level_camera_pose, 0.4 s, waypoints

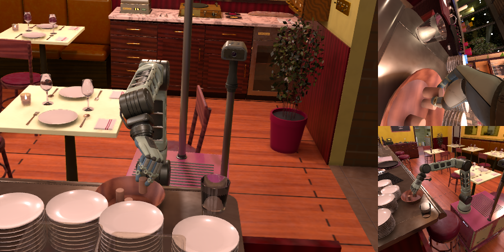R -90 643 1096, -30 87 -39, 79 0 -61, 10, tips 12 22 105, 13 51 105, 5 37 59, -8 34 53, -18 33 47. Camera 727, 2 40 92, 100 -5 0
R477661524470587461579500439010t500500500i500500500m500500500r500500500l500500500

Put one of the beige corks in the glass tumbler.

R483650524481586452592499462000t501514496i502487496m500500495r500500497l500501497
